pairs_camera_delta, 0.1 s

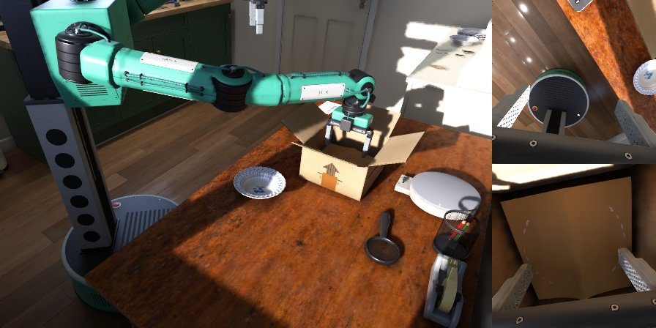R 317 -53 1068, -1 83 55, 80 34 -50, 110. L 33 -451 1095, -1 83 56, 16 56 -81, 110. Camera 1418, 0 -83 -56

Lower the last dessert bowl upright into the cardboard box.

R: position x=-12 y=-33 z=-32 rotation rx=+0.3 ry=+0.0 rz=+0.1 grip=-40 | L: position x=+0 y=+0 z=+0 rotation rx=+0.0 ry=+0.1 rz=-0.1
